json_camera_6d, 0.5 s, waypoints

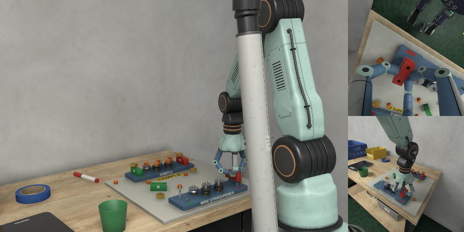R 196 201 1290, 2 98 18, -82 12 -57, 17, tips 0 -23 133, 8 11 128, -8 11 128. Base. Camera 509, -2 -98 -19
{"arm": {"position": [0.196, 0.201, 1.290], "rotation": [0.578, 0.138, -0.805, -0.816, 0.117, -0.566], "gripper": 0.017, "thumb": [0.000, -0.023, 0.133], "index": [0.008, 0.011, 0.128], "middle": [-0.008, 0.011, 0.128]}, "base": [0.000, 0.000, 0.000]}

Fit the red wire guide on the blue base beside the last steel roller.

{"arm": {"position": [0.196, 0.213, 1.292], "rotation": [0.585, 0.135, -0.800, -0.811, 0.128, -0.571], "gripper": 0.002, "thumb": [0.000, -0.008, 0.123], "index": [0.008, 0.000, 0.125], "middle": [-0.008, 0.000, 0.125]}, "base": [0.000, 0.000, 0.000]}
